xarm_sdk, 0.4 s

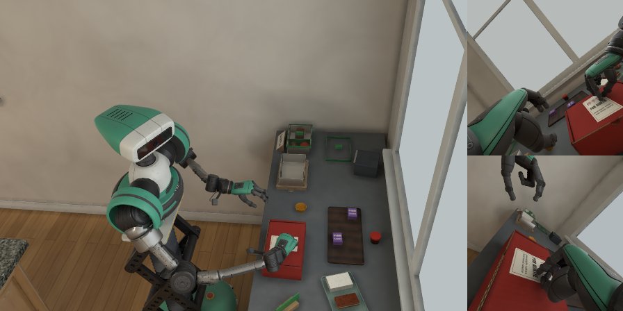R 530 -22 93, 13 42 -90, 24 87 44, 0, tips 11 39 119, 25 51 126, 3 50 126, -10 40 66, -21 39 59. L 406 129 190, 62 1 -78, -78 0 -62, 50, tips 14 -14 124, 24 -79 125, 6 -79 125, -10 -40 66, -21 -39 59. Base. Camera 669 -1221 1607, -19 74 -64, 98 17 -10
right.set_servo_cartesian([530.1, -21.6, 92.7, 154.1, 0.9, 164.2])
right.set_gripper_position(0)
right.move_thumb(11.4, 39.4, 119.1)
right.move_index(25.0, 51.5, 126.1)
right.move_middle(3.3, 50.0, 125.8)
right.move_ring(-9.9, 39.8, 65.8)
right.move_little(-21.0, 38.9, 59.3)
left.set_servo_cartesian([405.6, 128.6, 189.7, -141.5, 0.5, -89.8])
left.set_gripper_position(443)
left.move_thumb(14.4, -14.4, 124.4)
left.move_index(23.9, -79.5, 125.5)
left.move_middle(6.0, -79.4, 124.9)
left.move_ring(-9.8, -40.2, 66.0)
left.move_little(-21.4, -39.4, 59.3)
base.move(0.0, 0.0, 0.0)

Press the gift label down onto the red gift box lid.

right.set_servo_cartesian([529.4, -22.6, 92.0, 154.6, 0.5, 164.2])
right.set_gripper_position(124)
right.move_thumb(14.0, 28.4, 123.9)
right.move_index(24.0, 61.3, 126.4)
right.move_middle(6.0, 64.4, 125.4)
right.move_ring(-10.0, 39.7, 66.4)
right.move_little(-20.7, 39.1, 59.9)
left.set_servo_cartesian([407.3, 128.6, 188.9, -141.6, 0.5, -89.9])
left.set_gripper_position(445)
left.move_thumb(14.5, -14.2, 124.4)
left.move_index(23.9, -79.6, 125.5)
left.move_middle(6.0, -79.5, 124.8)
left.move_ring(-9.9, -40.4, 66.0)
left.move_little(-21.0, -39.4, 59.4)
base.move(0.1, -0.1, 0.0)
